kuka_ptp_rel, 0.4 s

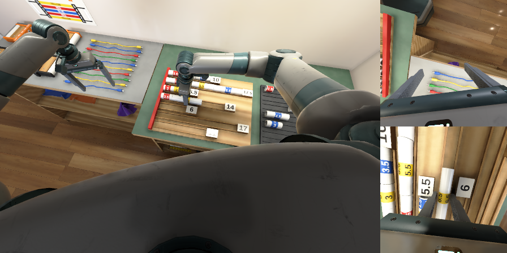R joints 59 26 -85 96 61 -84 4, 555 -89 833, 0 0 -100, -92 40 0, 42. L joints 62 45 -66 88 70 -92 39, 649 330 947, 0 0 -100, 0 100 0, 128. Torso joints 833. Base. Head -12 68. Camera 113 -11 1533, 37 -8 -93, -21 -98 0

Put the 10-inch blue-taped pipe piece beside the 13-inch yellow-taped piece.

R: PTP_REL {A1 2.02, A2 1.96, A3 1.37, A4 4.39, A5 2.17, A6 -2.94, A7 1.40}
L: PTP_REL {A1 0.00, A2 0.01, A3 0.00, A4 0.06, A5 -0.01, A6 -0.01, A7 0.04}
